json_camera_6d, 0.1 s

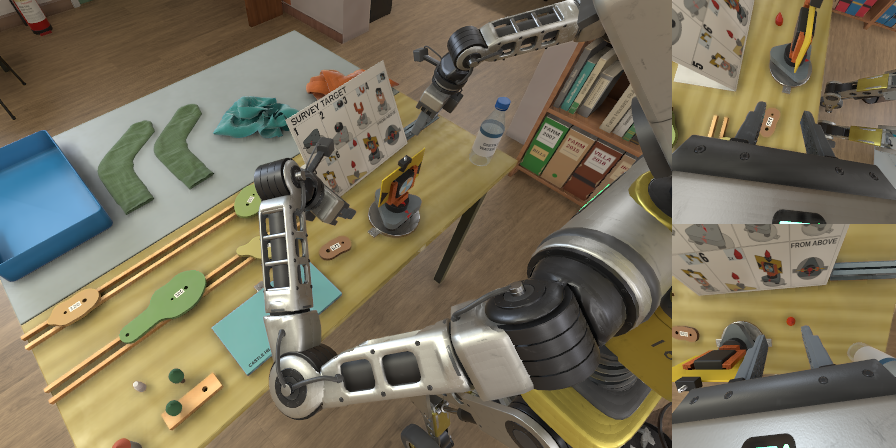R 207 -242 897, -21 44 87, 58 -66 47, 47. L 7 -38 756, 45 13 88, 68 59 -43, 48. Base. Camera 774, 0 -59 -81
{"right": {"position": [0.207, -0.242, 0.897], "rotation": [-0.787, -0.605, 0.122, 0.581, -0.661, 0.475], "gripper": 0.047}, "left": {"position": [0.007, -0.038, 0.756], "rotation": [0.580, -0.794, -0.179, 0.678, 0.593, -0.433], "gripper": 0.048}, "base": [0.000, 0.000, 0.000]}

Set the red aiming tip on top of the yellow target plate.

{"right": {"position": [0.209, -0.214, 0.941], "rotation": [-0.830, -0.523, 0.195, 0.544, -0.682, 0.488], "gripper": 0.047}, "left": {"position": [0.007, -0.038, 0.756], "rotation": [0.580, -0.794, -0.180, 0.678, 0.593, -0.433], "gripper": 0.048}, "base": [0.000, 0.000, 0.000]}
